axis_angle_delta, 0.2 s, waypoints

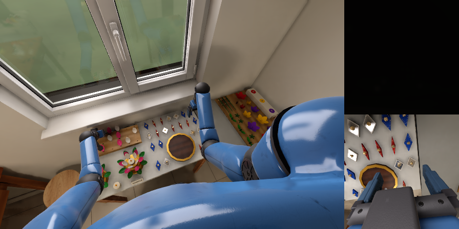R 524 -341 964, 0 0 -100, 0 -100 0, 94. L 658 320 829, 54 1 -84, 1 -100 0, 31. Base. Camera 97 -23 1705, 52 -18 -83, -33 -94 0

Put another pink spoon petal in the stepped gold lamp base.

left position: 0.0 0.0 0.1; rotation: 0.02 -1.00 0.04 0.1; gripper: 2.7
base: 0.0 0.0 0.0
